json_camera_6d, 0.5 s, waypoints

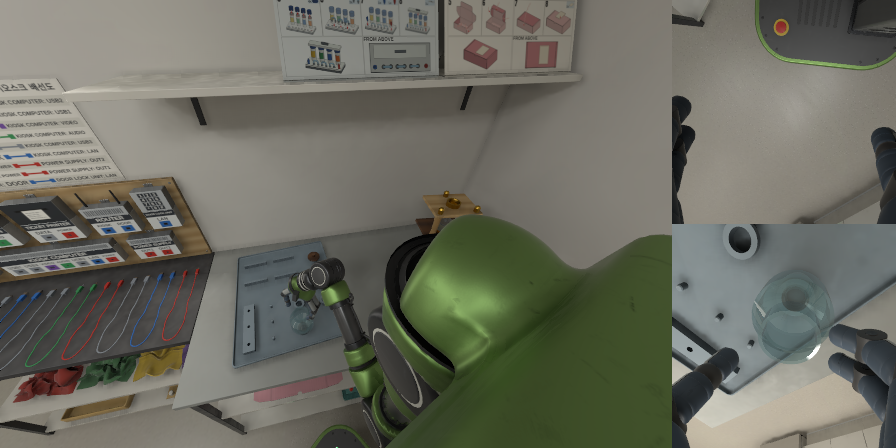R -123 285 757, -16 79 59, 92 34 -21, 66, tips 0 -43 145, 12 41 147, -12 40 147. L -183 804 407, -9 70 71, 72 54 -44, 126, tips 0 75 145, 12 -74 147, -12 -74 147. Base. Head -47 41. Camera 1617, 0 -76 -65
{"right": {"position": [-0.123, 0.285, 0.757], "rotation": [0.365, -0.511, 0.778, 0.918, 0.338, -0.209], "gripper": 0.066, "thumb": [0.000, -0.043, 0.145], "index": [0.012, 0.041, 0.147], "middle": [-0.012, 0.040, 0.147]}, "left": {"position": [-0.183, 0.804, 0.407], "rotation": [0.687, -0.473, 0.551, 0.721, 0.540, -0.435], "gripper": 0.126, "thumb": [0.000, 0.075, 0.145], "index": [0.012, -0.074, 0.147], "middle": [-0.012, -0.074, 0.147]}, "base": [0.000, 0.000, 0.000], "head": [-0.817, 0.710]}

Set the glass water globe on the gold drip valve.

{"right": {"position": [-0.122, 0.307, 0.775], "rotation": [0.365, -0.512, 0.778, 0.918, 0.339, -0.208], "gripper": 0.066, "thumb": [0.000, -0.042, 0.145], "index": [0.012, 0.041, 0.147], "middle": [-0.012, 0.040, 0.147]}, "left": {"position": [-0.183, 0.804, 0.407], "rotation": [0.687, -0.473, 0.551, 0.721, 0.539, -0.435], "gripper": 0.126, "thumb": [0.000, 0.075, 0.145], "index": [0.012, -0.074, 0.147], "middle": [-0.012, -0.074, 0.147]}, "base": [0.000, 0.000, 0.000], "head": [-0.816, 0.710]}
